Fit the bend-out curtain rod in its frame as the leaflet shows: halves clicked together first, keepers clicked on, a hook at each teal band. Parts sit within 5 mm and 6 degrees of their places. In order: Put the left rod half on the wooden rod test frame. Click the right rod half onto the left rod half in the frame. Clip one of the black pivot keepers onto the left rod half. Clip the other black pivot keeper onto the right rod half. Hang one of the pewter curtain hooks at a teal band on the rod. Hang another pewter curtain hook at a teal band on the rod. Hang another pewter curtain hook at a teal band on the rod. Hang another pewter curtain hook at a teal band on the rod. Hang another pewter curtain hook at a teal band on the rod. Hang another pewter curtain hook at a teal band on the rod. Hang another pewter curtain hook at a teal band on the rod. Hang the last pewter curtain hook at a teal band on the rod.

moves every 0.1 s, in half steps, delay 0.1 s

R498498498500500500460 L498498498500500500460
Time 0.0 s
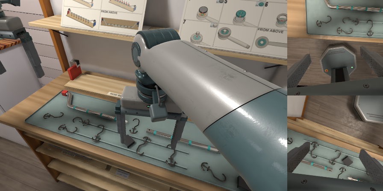C539 R510597315500600500401500511128e538532234 L403574363500600500599500489128e321521346

R499510513509500496460 L498504500500490500460
R502530536527498490460 L499512504500472498460
R505556571548494486460 L500522510500452498460
R506574605566492484460 L501530516500434498460
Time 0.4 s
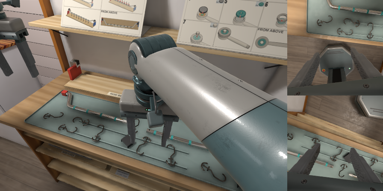C539 R511601319503600509401502510061e539533234 L403576364500600500600500500064e321521346

R500576625574490484486 L502534518500424498485e501494496
R493568630577486488500e541624500 L502536520499422496500
R483556624574480493500e525592495 L500534518499422496500
R477544611571474497500e512560489 L500534518499424496500
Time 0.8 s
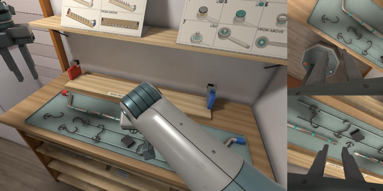C539 R511615341509585551400507506034e547553233 L404582367502600500590499544034e321521345

R472536598565470499500e510548490 L499532516499424496500
R470530582562466501500 L502532518499426496500
R472526569557462500500 L502532518497426497500
R473520557549460500500 L502532518498430498500
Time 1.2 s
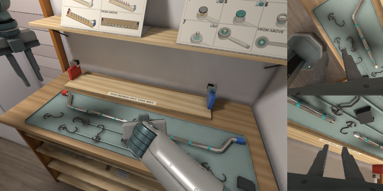C539 R507622359497559581401508490034e549564231 L405589371504600500559498580034e321520344

R476516542538460498500 L501528514498440498500
R480512531530462498500 L500522510498450498500
R483508524526464497500 L500518508498456498500e508496498
R479508525525462495500 L500520510499454496500e509494496
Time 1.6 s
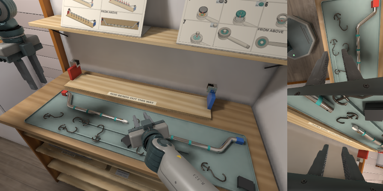C539 R503625367476538589406514469034e550572231 L405594374505600499526499597034e322520344

R466510532525448491500 L501526514497440497500
R455512538521436485500 L502534518495426497500
R455514536513436483500 L502534520495424497500
R460516531505446483500 L500532518495428497500
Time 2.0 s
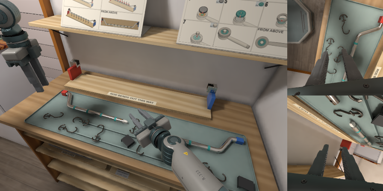C539 R497626373449527581422525442034e552581237 L406599377506600499487501599034e323519344

R461512527498450480500 L499530515495432497500e518496498
R455512530492448473500 L501528514495432497500
R453516537484446464500e481554635 L501530516496430499500
R450524543474446454500 L502534520495424497500
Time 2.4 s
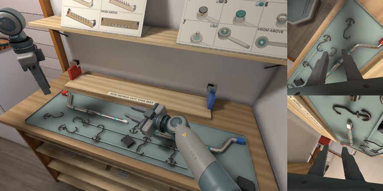C539 R490629379429537560449533420034e551594252 L406605380508600499446505584034e326518343

R451528547464450444500 L501540522493418497500
R455532546458458435500 L501540522493414495500
R464532542454468428500 L500540520491412496500e521518512
R471530539457480423500 L502540520491410498500e510530520
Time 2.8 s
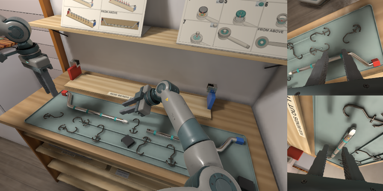C539 R481635388434570526486523404034e544598282 L407612385510599500412509547034e330518343

R479524535461490420500 L502540520491410498500e510536527
R483516528471496429500 L503540522491410498500e504540528
R488510519479500441500 L503540522489410496500e504542528
R494506509488502464500 L503542522489410496500e503542526
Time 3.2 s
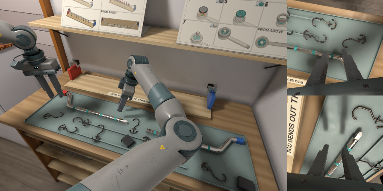C539 R478639394471596504499504400034e529589311 L408620389512599500401512492034e331523346

R497502503 L505540522489410496500e503544526
R500500498499500494500 L504540520489410498500e507540523
L504540520489410496500e505542523
L503542522487412497500e507542523
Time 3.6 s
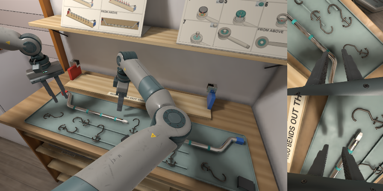C539 R478640395483598500498500400034e524586318 L409628393514599500421511439034e331529351

L501542522487412497500e503548524
L501540522487412497500e510540520
L502538520487414497500
L502532518489426496500
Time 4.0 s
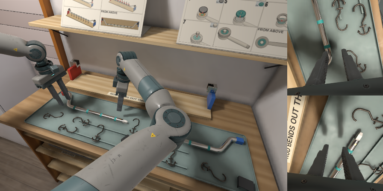C539 R477640395483599500499500400034e523586318 L409636397516599500465505406034e332536354

L503524514491442498500
L500514508494464499500
hold
hold
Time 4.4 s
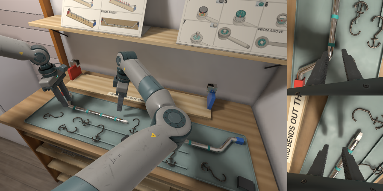C539 R478640395483599500499500400034e524585318 L410640400517599500498500400034e335538355

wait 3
R497496497 L497498497
R495494497 L497496495
hold
hold
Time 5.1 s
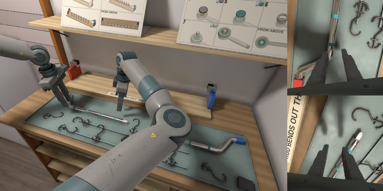C539 R477640395483599500499500400034e524585318 L410640400517599499499500400034e335538355

hold
hold
B500498492
B501495477
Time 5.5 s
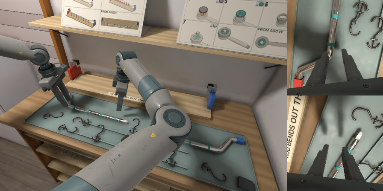C539 R477640395483599500499500400034e523585318 L410640399517599499499500400034e335537355

B502491460
L503498497 B503487447
B503485439
B503485438
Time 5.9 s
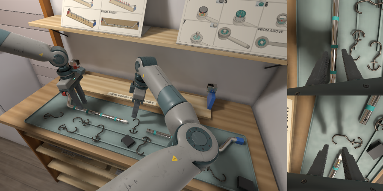C539 R502640382483599503486500401034e535585302 L436640395517598497485500401034e352538359

B502486444
B502489457
B501494474
hold
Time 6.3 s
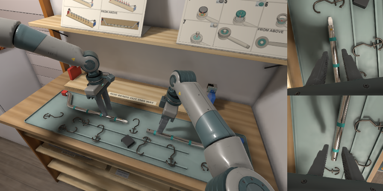C539 R529640362483598506471500404034e551585276 L466640385516599495471500404034e379537363

hold
hold
hold
R503500495
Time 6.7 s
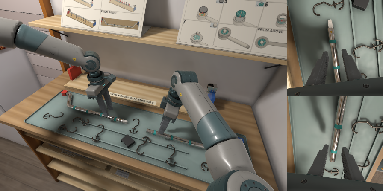C539 R529639361484599505470500405034e551585274 L465640385516598495470500405034e381537363

hold
hold
hold
hold
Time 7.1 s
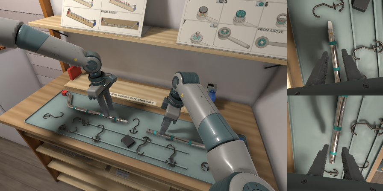C539 R529640361484598505470500405034e552585274 L466640385516599495470500405034e381537363

hold
hold
R500514498 L500516500
R502532498 L502532502
R503546497 L502548502
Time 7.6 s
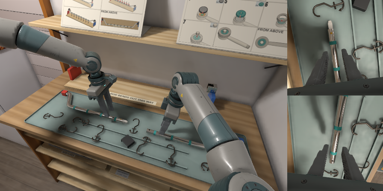C539 R529641361484599505470500405034e552586274 L466641385516599495470500405034e381538363

R504548499500502500500 L504548501
R502540500 L502542500
R500532498 L500532500
R498518498
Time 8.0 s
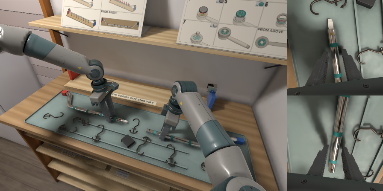C539 R530650361483598505470500405034e552590273 L467650385516599494470500405034e384543365

R498506498 L496506499
hold
hold
hold
R498498498500500500466 L498498498500502500466
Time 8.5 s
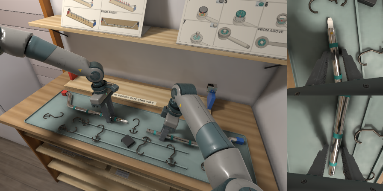C539 R530652361484598505469500405034e552591273 L467652385516599495470500405034e384544365

hold
hold
hold
R498484500 L498484500
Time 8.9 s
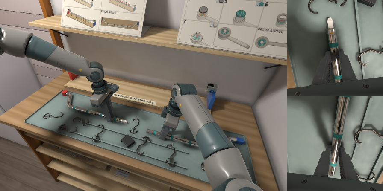C539 R530652361483598505469500405020e552591273 L467652385516599494469500405020e384545365

R498460500 L498460500
R492434512 L498434509
R481418528 L499414523500498502500
R468414552499498496500 L502404540
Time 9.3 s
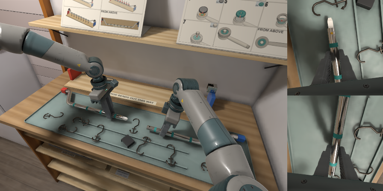C539 R530647362482598506469500405020e552589273 L468646386517598494469499405020e383542365

R458420574 L507404560498498502500
R453424586499496496500 L509406572498498502500e521524502
R452428590 L510408578498498502500e531538502
R452428590500498498500 L507416572498496502500
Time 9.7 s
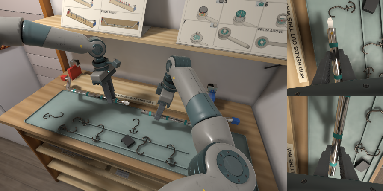C539 R523631376483598505471499404020e544581287 L469628397516598493471498404020e383541364

R451428588500498498500 L504426558
R453432579 L502446538
R459440568 L498470519
R471458547
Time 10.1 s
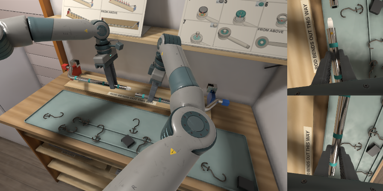C539 R515619391482598504472498404020e529573304 L471616408516598492472497404020e390545363

R483476524
R493490508
L498498498500500502500
hold
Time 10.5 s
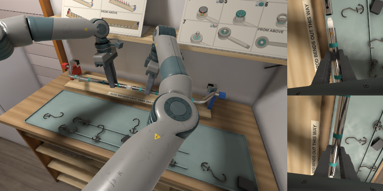C539 R512615396483598504472499404020e521568310 L471615408516598492472497404020e390545363

hold
hold
R495498497499500496500 L497496497
R491498498 L499496494501500504500
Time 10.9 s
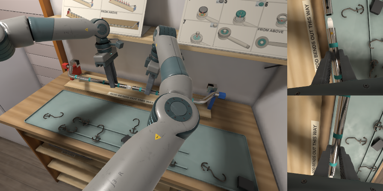C539 R512615396482598504472499404020e521568310 L471615408516598492472496404020e391546363

R489498498 L503496493
R487498499501498496500 L505498495
R488498501 L507498494
R486496501 L507498492
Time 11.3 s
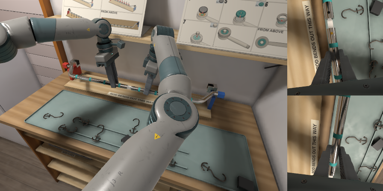C539 R511615396484599504472499404020e521568310 L472615408515599492472496404020e393547362

R486496501 L507498492502500502500
R486496501 L507496494
R484496501500500500500 L509496494502498500500
R480496502500500502500 L513496493499498496500
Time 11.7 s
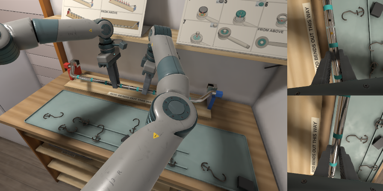C539 R509615397484599504473500404020e520568311 L474615407515599492472496404020e395547361

R478498503501500504500 L514496491
R472496504501498506500 L518496490499500494500
R468496505 L524496487498500492500
R466496505504496507500 L526494486498502490500
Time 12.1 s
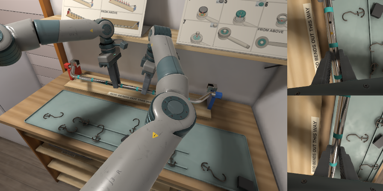C539 R508615398483598504472499404020e520569311 L475615407515599492472496404020e396548361

R466496503504498509500 L525494484498498490500
R465496501504500509500 L525494482
R466494503504498507500 L523494483
R468494505 L519496486498498490500
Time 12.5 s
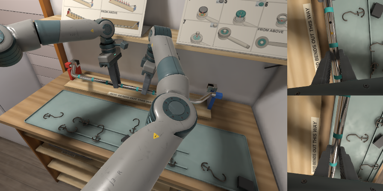C539 R509616397483598505471499404020e521569311 L475615407515599492472496404020e397549361

R474494503501496504500 L514496489499498494500
R482496500500496502500 L506496491499498496500
R489496498500498500500 L502496491502498500500
R493496497 L496496493
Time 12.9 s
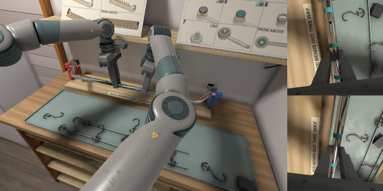C539 R508615397484599504471499404020e520569311 L475615407515599491472496404020e396549361

R497496497500498498500 L495496495502500502500
R499496496 L493496497
hold
hold
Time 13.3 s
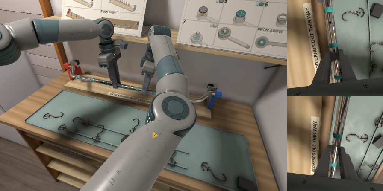C539 R508615397483599504472499404020e520568311 L475615407515599492473496404020e395548361

R501498496500500500522
hold
hold
hold
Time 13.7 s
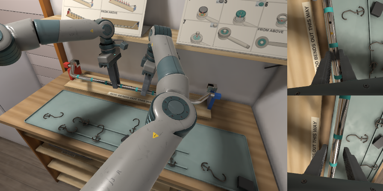C539 R509615397483598504472499404042e520569311 L474616407513599492472496404020e396548361

R495500497502500500500
R494502499515500503500
R491506504530498506500
R487506507545496511500
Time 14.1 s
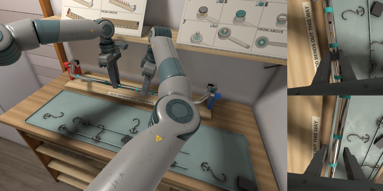C539 R508616398483598509472504404042e522569310 L474616407513599492472496404020e396548361

R481506508556494513500
R471500510562492513500
R462496514564492511500
R454492516560492506500
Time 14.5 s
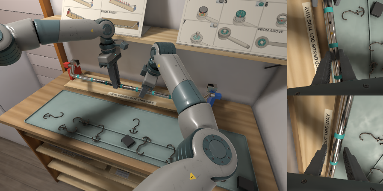C539 R505617400475588540475534409042e538579294 L474615407513599492472496404020e396548361

R448492517555492499500
R450490515548494494500
R456492513540496494500
R471494508523498495500
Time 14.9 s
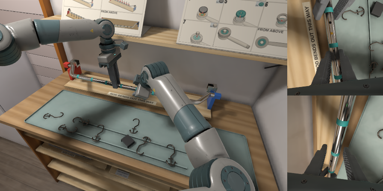C539 R498617402474573563478559423042e546589283 L474615407513599492472496404020e396548361

R484496503512500498500
hold
R498498498500500500460
R497498497500500500460
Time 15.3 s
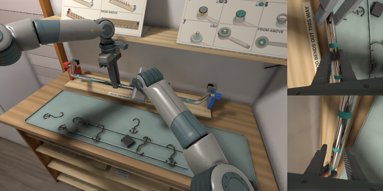C539 R495616404475566571480568430042e547592281 L474616407513599492472496404020e396548361

R497498497500500500460
hold
hold
hold
L497498497500500498524
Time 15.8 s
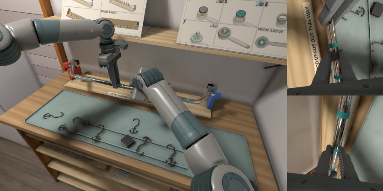C539 R495616403475566571480568430020e547593281 L474615407513599493473496404020e396548361

hold
hold
L495498497500500498500
L493482497
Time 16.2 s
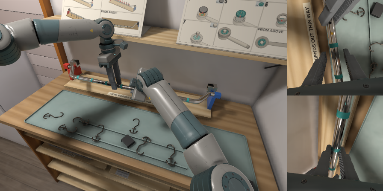C539 R495617403475567570480568429020e547593281 L474615407514599492473496404044e396548361

L490454500
L463440508508506507500
L418450519523516520500
R496492509500500498500 L373476535538528533520
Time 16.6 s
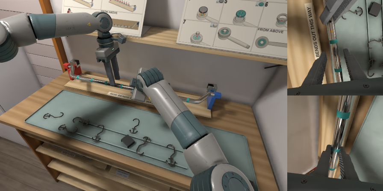C539 R495617404475566570480568429020e547592281 L473610408514599493472497404044e395545360

R494492528499500494500 L345496551546538541500e410438509
R492490551498500492500 L333508562550546545500e398458520
R492490569501500494500 L336510574550552545500e392470523
R495486571 L341504581552556542500e387480524
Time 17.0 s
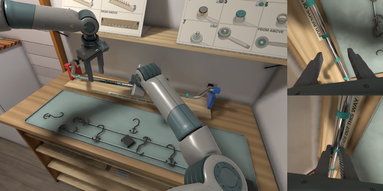C539 R494616409477568569483567428020e544591286 L444608418490597523447514416064e379532361

R495484562507502503500 L349496587552558542500e377498528
R497486544507502505500 L354486590553556540500e372518531
R497490523505502505500 L360478593554552542500e369532530
L377474583551542538500e385536524
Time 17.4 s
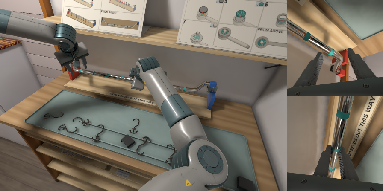C539 R494614420476567571481568429020e538590294 L417607434481579558418519447064e355530366

L401474566544532534500e408542521
L435478542531520522500e440538517
L468486521517510513500e471526510
R501496496 L489492506
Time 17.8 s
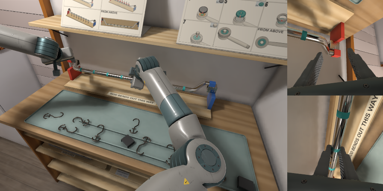C539 R493614421476566571481568430020e538590295 L401604445481559578406513468064e336536369

hold
hold
hold
hold
R504498518502500502500
